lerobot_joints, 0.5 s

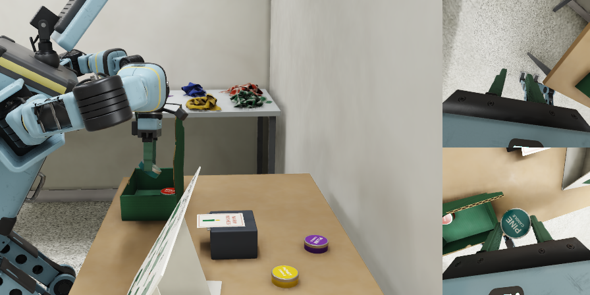R joints 151 61 -109 132 107 -99 86, 359 -296 184, -9 -19 -98, -29 -93 21, 57. L joints 141 69 -103 124 96 -89 53, 429 320 162, 7 0 -100, -1 -100 0, 40. Torso joints 361. Base. Camera 162 -1507 582, 30 91 -28, 95 -31 -1
{"right_j1.pos": 150.8, "right_j2.pos": 61.1, "right_j3.pos": -109.0, "right_j4.pos": 132.0, "right_j5.pos": 106.8, "right_j6.pos": -98.8, "right_j7.pos": 85.7, "right_grip.pos": 52, "left_j1.pos": 140.7, "left_j2.pos": 69.1, "left_j3.pos": -102.6, "left_j4.pos": 123.9, "left_j5.pos": 96.5, "left_j6.pos": -88.9, "left_j7.pos": 53.5, "left_grip.pos": 37, "t1.pos": 361.2, "forward.pos": 0.0, "left.pos": 0.0, "turn_left.pos": 0.0}

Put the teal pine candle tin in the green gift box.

{"right_j1.pos": 148.5, "right_j2.pos": 33.6, "right_j3.pos": -109.0, "right_j4.pos": 129.2, "right_j5.pos": 103.4, "right_j6.pos": -91.9, "right_j7.pos": 118.8, "right_grip.pos": 43, "left_j1.pos": 140.7, "left_j2.pos": 69.1, "left_j3.pos": -102.6, "left_j4.pos": 124.0, "left_j5.pos": 96.5, "left_j6.pos": -88.8, "left_j7.pos": 53.5, "left_grip.pos": 37, "t1.pos": 361.3, "forward.pos": 0.0, "left.pos": 0.0, "turn_left.pos": 0.0}
